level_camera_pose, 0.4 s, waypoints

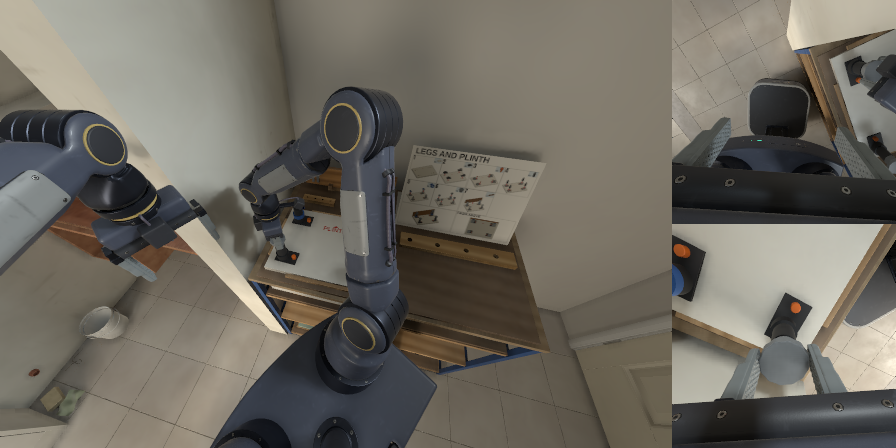R -183 588 398, 0 100 0, 30 0 -95, 48. L -284 361 214, 0 100 0, 69 0 73, 110. Base. Head -46 52. Camera 727, 0 79 61, 100 0 0
R454647349500600500530500405048 L429590303500600500569500573110 B500500500 E500500

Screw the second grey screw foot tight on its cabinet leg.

R454647350500600500439500421043
